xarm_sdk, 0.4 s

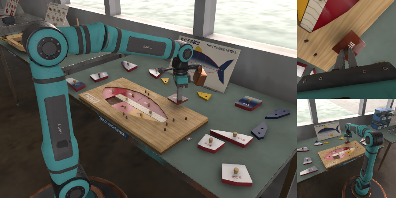R 570 -243 78, 0 -1 -100, 78 63 0, 11. Base. Camera -371 -709 663, 72 49 -49, 55 -83 -3
arm.set_servo_cartesian([570.3, -243.1, 78.1, -179.9, 0.3, 129.1])
arm.set_gripper_position(82)
base.move(0.0, 0.0, 0.0)

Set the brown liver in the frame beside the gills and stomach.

arm.set_servo_cartesian([517.3, -108.1, 78.1, -180.1, 0.0, 127.3])
arm.set_gripper_position(0)
base.move(0.1, -0.1, 0.0)
